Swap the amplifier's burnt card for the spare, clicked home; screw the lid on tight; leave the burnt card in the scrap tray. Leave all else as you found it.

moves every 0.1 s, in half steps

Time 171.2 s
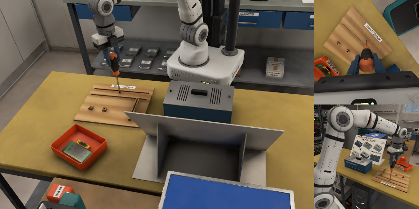C542 R446660502502600497580500560032e510585567

hold
hold
R494514506
R490510507504498503500
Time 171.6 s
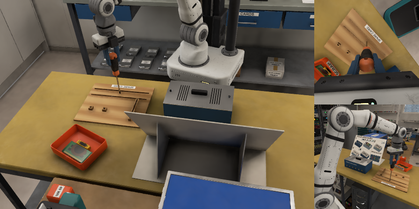C542 R445660502501600498580500560031e510585567

R492494506504492503500
R499474503504478503500
R510446497502444504500
R520430494501412502500
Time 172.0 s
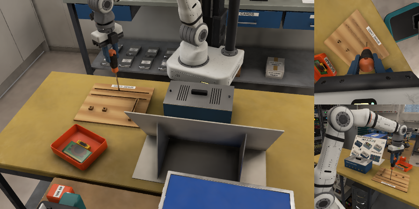C542 R445655503500600500566500575031e511584568

R521424493500394500500
R523424492500388500500
R523424492500386500500
R527428490500386500500
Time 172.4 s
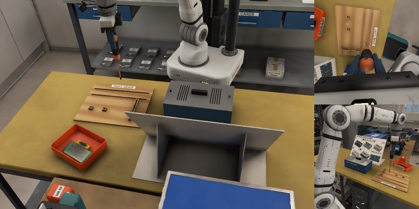C542 R450639501500600500493500600031e514583569

R539440484500386500500
R557454479501386502500
R582472470501386502500
R598488464500386500500
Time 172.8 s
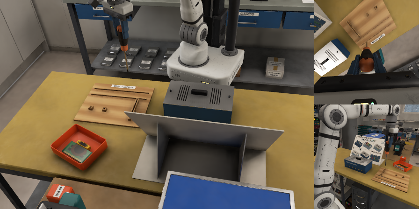C542 R459629497499600500428499570031e518583570

R608498461502386499500
R612500459500388500500
R614500458500388500500
R614500460499386498500
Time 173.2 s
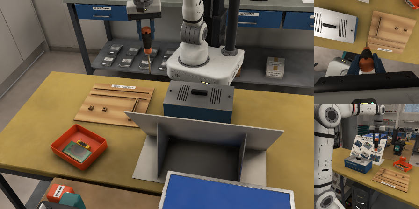C542 R485629488499600500401499485031e525581572

R612500459501386497500
R612500459500386500500
R612500459500386500500
R610500460500388500500
